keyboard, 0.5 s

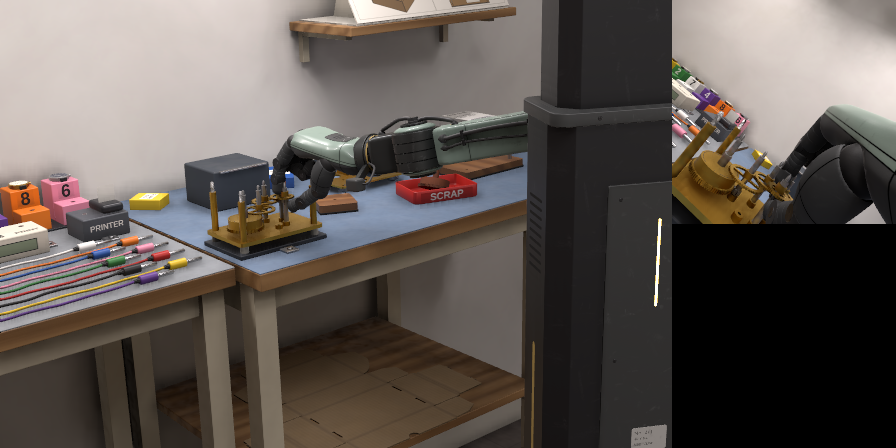R -97 429 1617, -51 76 41, -61 -65 45, 10, tips 20 35 148, 21 73 150, 8 54 76, -14 51 67. Base. Camera 510, -1 29 96, 100 4 0

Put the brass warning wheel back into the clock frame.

> d2 s1 z13 thumb -1 -4 0 index -1 7 0 middle 0 -1 9 ring 0 -2 8
